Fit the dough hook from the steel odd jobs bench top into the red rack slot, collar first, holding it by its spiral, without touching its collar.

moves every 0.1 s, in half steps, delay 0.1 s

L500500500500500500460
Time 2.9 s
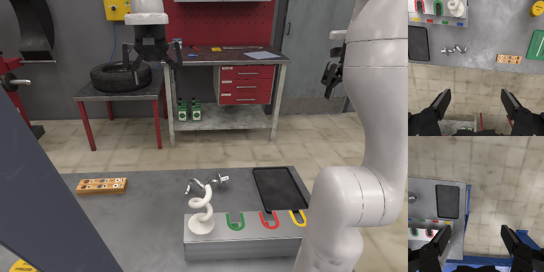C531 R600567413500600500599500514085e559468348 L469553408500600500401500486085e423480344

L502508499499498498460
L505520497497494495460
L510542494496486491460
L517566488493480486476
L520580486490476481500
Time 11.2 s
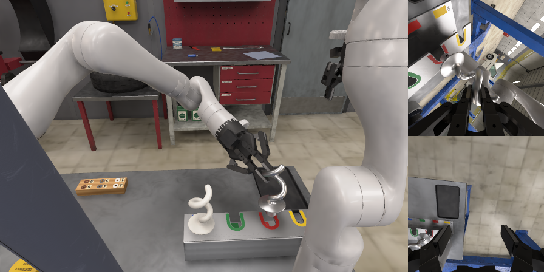C531 R600567413500600500599500514085e559468348 L538593362555533424563423512014e451523372

hold
hold
L498504501500500502500
L498508501499500504500
L499510498501500502500
L501510494
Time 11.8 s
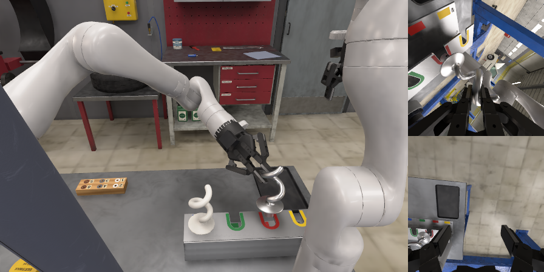C531 R600567413500600500599500514085e559468348 L537594362555534424564425512014e451523372

L502508492504502499500
L500508492504502501500
L500508492504500501500e507490487
L499508494504498499500
L499508494504500501500
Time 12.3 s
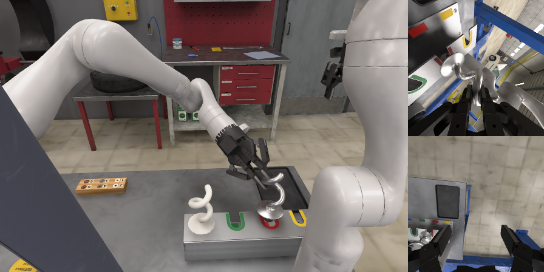C531 R600567413500600500599500514085e559468348 L537597360555537425564424509014e453522370

L499508496504500501500
L501508494504500501500
L499508494504500501500
L500508492504502501500
L499508494504500499500
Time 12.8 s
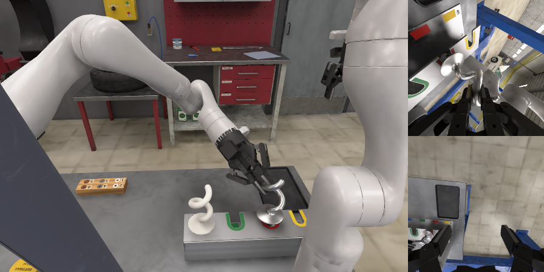C531 R600567413500600500599500514085e559468348 L537600358554541426565424506014e453520369

L500510492504500501500
L501508494504500501500
L501508494504500501500
L499508496
L499508498
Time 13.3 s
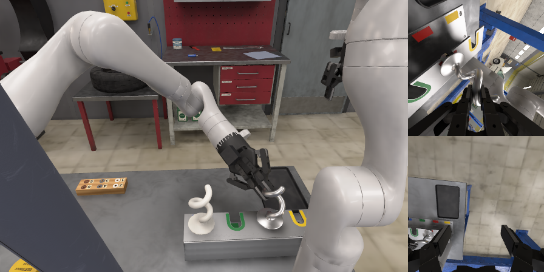C531 R600567413500600500599500514085e559468348 L537602356554543428565424503014e454519367

L500508498
L500504500500500500500
hold
hold
L500502500500500500520
hold
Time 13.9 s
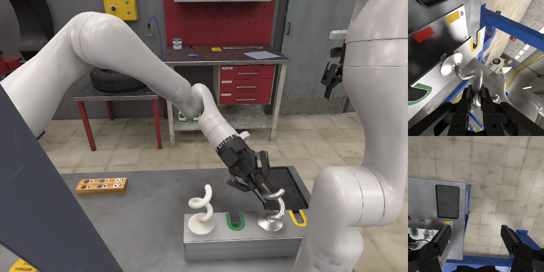C531 R600567413500600500599500514085e559468348 L537603356554543428565424503016e454519367

hold
hold
L497496505
L490492514
L478482530
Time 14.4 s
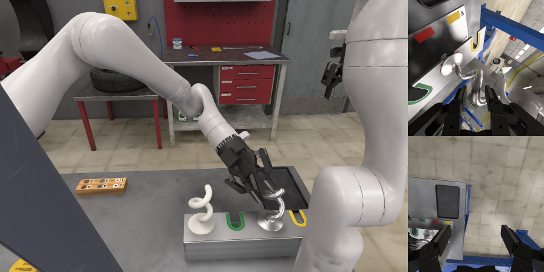C531 R600567413500600500599500514085e559468348 L537603357554543428565424503034e454519368

L466470545
L460456554
L459446556
L464444547
L472454536
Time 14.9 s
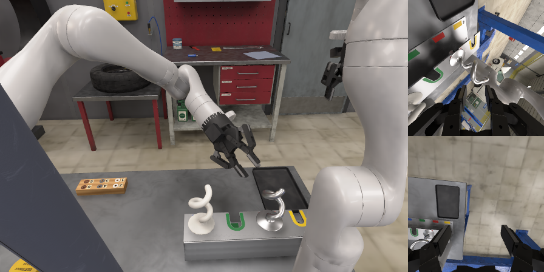C531 R600567413500600500599500514085e559468348 L526590371554543428565424503034e445516372

L484470523e493496502
L491486510
L497494503
hold
hold
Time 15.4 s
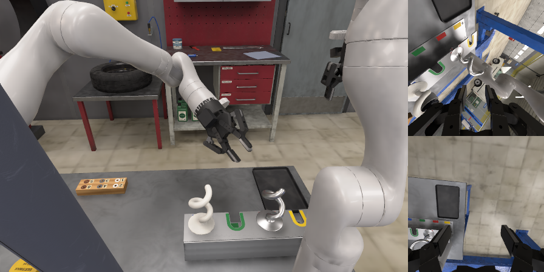C531 R600567413500600500599500514085e559468348 L524586374554543428565424503034e444515372

hold
hold
hold
hold
hold
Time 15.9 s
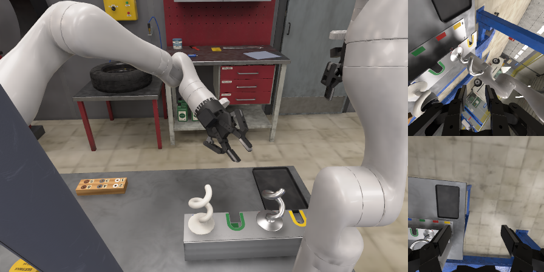C531 R600567413500600500599500514085e559468348 L524586374554543428565424503034e444515372

hold
hold
hold
hold
hold
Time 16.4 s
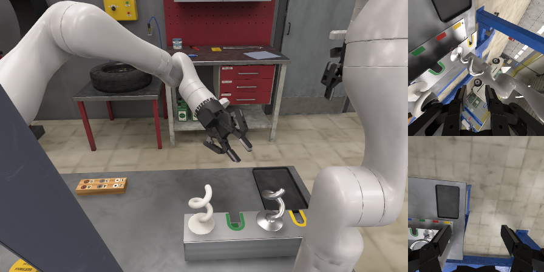C531 R600567413500600500599500514085e559468348 L524586374554543428565424503034e444515372

done
